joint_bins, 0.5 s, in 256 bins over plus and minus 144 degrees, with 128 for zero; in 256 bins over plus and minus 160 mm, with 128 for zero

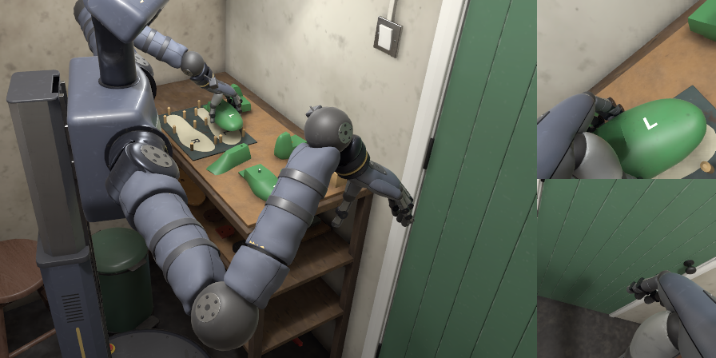R joints 58 76 -19 119 -101 98 -147, 449 -376 321, 0 0 -100, 100 0 0, 96, tips 15 -12 123, 21 106 124, 4 106 125, -13 107 122, -28 104 102. L joints 55 109 -82 124 49 -37 59, 373 496 68, 0 0 -100, -95 -30 0, 79, tips 15 -3 125, 20 -98 126, 4 -95 125, -13 -92 121, -28 -93 107. Torso joints 713. Base. Camera 42 -1061 925, 25 78 -57, 96 -27 5

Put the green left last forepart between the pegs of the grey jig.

128 128 128 128 128 128 128 255 128 128 128 128 128 128 128 128 128 128 128 128 128 128 128 128 127 125 128 123 130 131 171 127 128 128 128 128 128 128 128 128 129 129 129 128 128 128 128 128 128 128
